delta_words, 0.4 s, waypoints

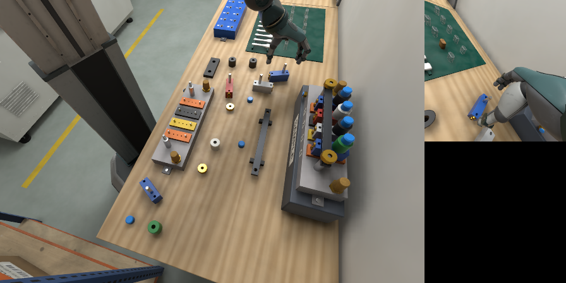R 211 440 560, 0 100 1, 100 0 5, 79, tips 15 0 124, 22 94 126, 4 94 125. Base. Camera 524, -4 86 50, 100 5 0

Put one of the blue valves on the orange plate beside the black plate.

R left 2 down 57 close 1t500501500i500500500m500500499 B500500500
